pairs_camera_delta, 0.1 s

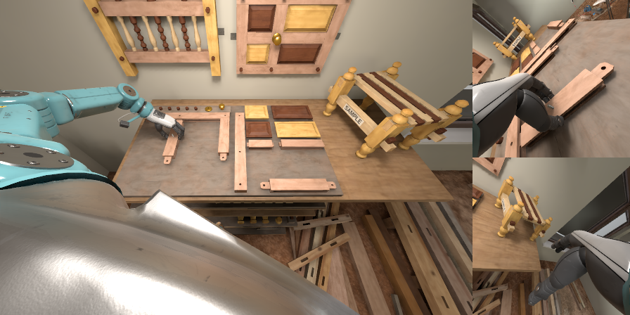R 578 87 283, 12 42 90, 56 -77 28, 96, tips 15 -12 123, 21 106 124, 4 106 125. L -283 -93 706, 2 56 83, -100 2 1, 39, tips 14 -21 124, 20 -74 125, 4 -75 125. Base. Head 30 55. Camera 569, 0 -57 -82

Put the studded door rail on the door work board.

R: position x=+0 y=+0 z=+0 thumb thumb_x=+0 thumb_y=+0 thumb_z=+0 index index_x=+0 index_y=+0 index_z=+0 | L: position x=+0 y=-13 z=+9 rotation rx=+0.1 ry=+0.0 rz=+0.0 grip=-15 thumb thumb_x=+2 thumb_y=-31 thumb_z=-10 index index_x=+0 index_y=+22 index_z=-6 middle middle_x=+0 middle_y=+12 middle_z=-3 | base forward=+0 left=+0 turn_left=+0.0
